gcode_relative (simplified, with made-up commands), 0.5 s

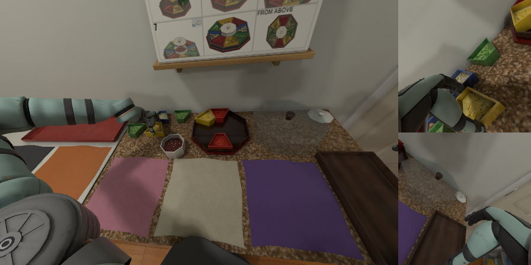R 480 -269 975, 0 0 -100, 100 0 0, 81, tips 13 -10 103, 18 89 104, 3 89 105. L 486 450 839, -1 0 -100, -94 -35 0, 64, tips 13 -2 105, 18 -78 105, 3 -78 105. Base. Head 26 36. Camera 199 39 1264, 57 35 -74, 42 -90 -11

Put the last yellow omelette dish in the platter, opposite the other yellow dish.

T1 G91 G1 X-0.4 Y0.1 Z0.2
T2 G91 G1 X3.9 Y-13.1 Z39.6 A0.0 B0.0 C1.0 S48.9
